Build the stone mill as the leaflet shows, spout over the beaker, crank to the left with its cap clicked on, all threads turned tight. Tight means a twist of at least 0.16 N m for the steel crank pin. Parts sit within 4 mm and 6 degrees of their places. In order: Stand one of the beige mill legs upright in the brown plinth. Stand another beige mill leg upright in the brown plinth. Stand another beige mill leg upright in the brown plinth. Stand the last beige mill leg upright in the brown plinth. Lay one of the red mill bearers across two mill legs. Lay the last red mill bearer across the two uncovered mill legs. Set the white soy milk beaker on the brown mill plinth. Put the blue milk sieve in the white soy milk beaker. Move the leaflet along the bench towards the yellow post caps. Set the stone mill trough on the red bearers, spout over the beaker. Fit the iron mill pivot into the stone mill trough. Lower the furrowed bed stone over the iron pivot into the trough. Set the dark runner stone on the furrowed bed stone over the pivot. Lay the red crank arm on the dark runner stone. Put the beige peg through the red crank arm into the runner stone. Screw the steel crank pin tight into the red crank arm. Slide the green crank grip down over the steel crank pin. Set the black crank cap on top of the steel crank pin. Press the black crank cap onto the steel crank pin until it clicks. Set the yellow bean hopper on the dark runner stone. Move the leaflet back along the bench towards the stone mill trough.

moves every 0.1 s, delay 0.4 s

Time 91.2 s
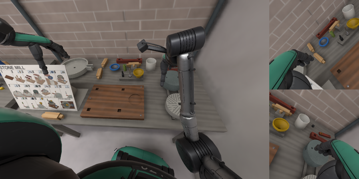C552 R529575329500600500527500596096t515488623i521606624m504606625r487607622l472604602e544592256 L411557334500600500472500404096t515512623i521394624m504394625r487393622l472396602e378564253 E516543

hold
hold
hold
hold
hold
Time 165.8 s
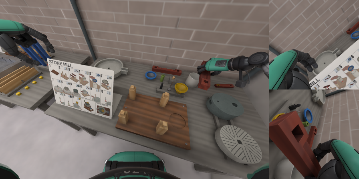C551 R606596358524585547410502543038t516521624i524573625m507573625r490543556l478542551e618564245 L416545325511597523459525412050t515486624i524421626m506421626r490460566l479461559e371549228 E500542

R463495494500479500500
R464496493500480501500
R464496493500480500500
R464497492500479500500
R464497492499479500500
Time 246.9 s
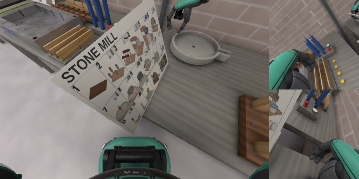C562 R550567371502600499425502566035t515522624i524572625m506572625r490541566l479539559e597517278 L404506303511597523459526413050t515486624i524421626m506421626r490460566l479461559e370534227 E500542

B490480443
B492485457
B496492475
hold
hold
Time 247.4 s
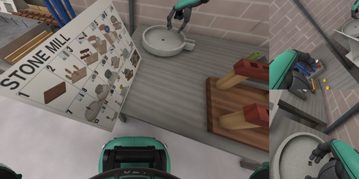C562 R550567371501600499425501566035t515522624i524572625m506572625r490541566l479539559e593517281 L404506303511597523459525413050t515486624i524421626m506421626r490460566l479461559e368534224 E500542

hold
hold
hold
hold
hold
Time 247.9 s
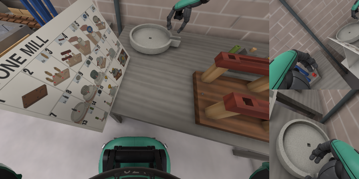C562 R550567371501600499425501566035t515522624i524572625m506572625r490541566l479539559e597518278 L404507303511597523459525413050t515486624i524421626m506421626r490460566l479461559e370534227 E500542

R499501500
R499508501
R498516501500499500500
R498519501
R499516501
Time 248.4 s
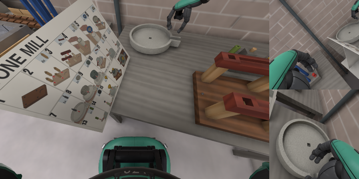C562 R550567371502600499425501566035t515522624i524572625m506572625r490541566l479539559e596517278 L404506303511597523459526413050t515486624i524421626m506421626r490460566l479461559e370534227 E500542

R500509500
hold
hold
hold
R499511498499503500500
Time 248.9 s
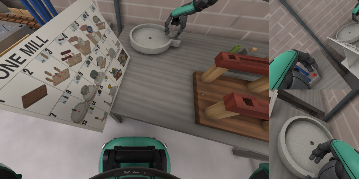C562 R549574371501600499424502565035t515522624i524572625m506572625r490541566l479539559e596521279 L404506303511597523459526413050t515486624i524421626m506421626r490460566l479461559e370534227 E500542

R497521496499505500500
R497528495499505500500
R498525497500503500500e502505499
R499522498500502500500
R499516499
R499509499
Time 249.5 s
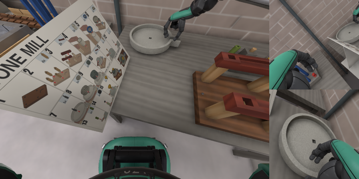C562 R548578371502600498426502568035t515522624i524572625m506572625r490541566l479539559e597522279 L404506303511597523459526413050t515486624i524421626m506421626r490460566l479461559e370534227 E500542

R500503500
hold
hold
hold
Rt500505500i500495500m500495500
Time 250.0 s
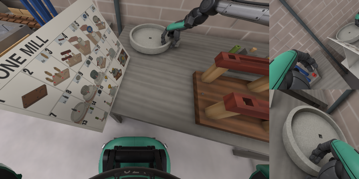C562 R548588370502600498429502570035t515522624i524572625m506572625r490541566l479539559e597525279 L404506303511597523459526413050t515486624i524421626m506421626r490460566l479461559e370534227 E500542

hold
Ri500495500m500495500
Rt500504500i500494500m500495500
Rt500504500i500495500m500495500
Ri500494500m500495500
Rt500504500i499494500m500495500
Rt500504500i499494500m500495500
